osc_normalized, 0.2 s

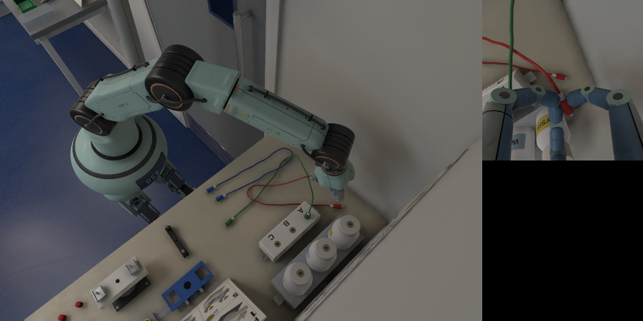R 637 185 133, 14 22 -97, 95 25 19, 8, tips 0 -12 130, 10 8 133, -9 -4 130. Base. Camera 656 -250 922, -31 40 -86, 84 54 -5

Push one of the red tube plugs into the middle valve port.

[-0.029, -0.088, 0.077, 0.134, -0.008, -0.446, 1.00, 0.000, -0.007, 0.000, 0.006, 0.001, 0.002, 0.000, 0.007, 0.000, 0.000, 0.000, 0.000]
